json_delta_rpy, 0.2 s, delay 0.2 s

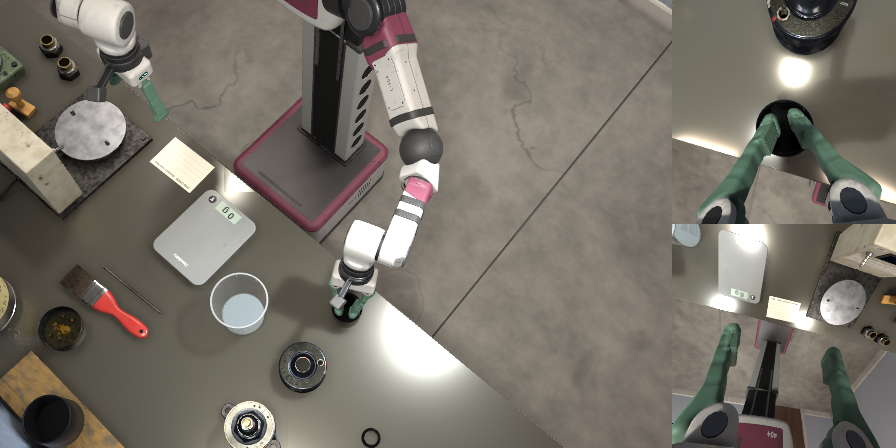R 527 18 1248, 0 0 -100, 0 -100 0, 100. L 507 525 950, 34 18 -92, 47 -88 0, 12. Camera 849 693 2321, -32 -21 -92, -65 76 5

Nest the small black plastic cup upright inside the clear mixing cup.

{"left": {"position": {"x": 0.3, "y": 0.4, "z": -0.4}, "grip": 0.24}}
